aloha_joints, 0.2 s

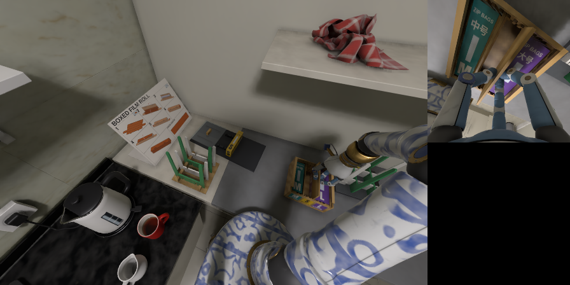R joints 28 24 8 109 2 53 69, 449 -133 921, -5 11 -99, -3 -99 -11, 2, tips 0 -12 147, 7 5 144, -5 5 145. Torso joints 508. Base. Camera 9 181 1526, 57 25 -78, 40 -92 0
[0.497, 0.415, 0.141, 1.897, 0.036, 0.917, 1.213, 0.01, 0.000, -0.012, 0.147, 0.007, 0.005, 0.144, -0.005, 0.005, 0.145, 0.508, 0.000, 0.000, 0.000]

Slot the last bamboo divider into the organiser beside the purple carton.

[0.495, 0.434, 0.139, 1.906, 0.035, 0.890, 1.212, 0.00, 0.000, -0.003, 0.142, 0.000, 0.001, 0.140, 0.004, -0.002, 0.139, 0.508, 0.000, 0.000, 0.000]
